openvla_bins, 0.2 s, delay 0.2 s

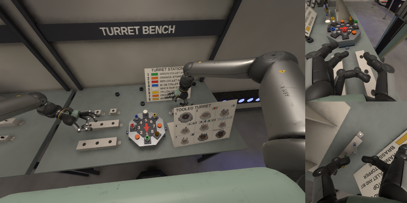R 195 11 786, -4 61 79, -78 -52 36, 26, tips 0 -23 129, 23 101 130, 0 20 130, -23 103 129. L -361 137 607, 87 41 26, -18 76 -62, 36, tips 0 28 145, 23 -51 147, 0 -26 146, -23 22 97. Base. Head -5 50. Camera 752, 0 -64 -77

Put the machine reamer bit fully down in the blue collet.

129 136 138 130 127 129 45 128 129 128 128 127 128 128 127 128 128 128 129 128 128 128 128 128 128 73 128 128 128 128 128 128 128 128 128 128 128 128 128 128 128 128 128
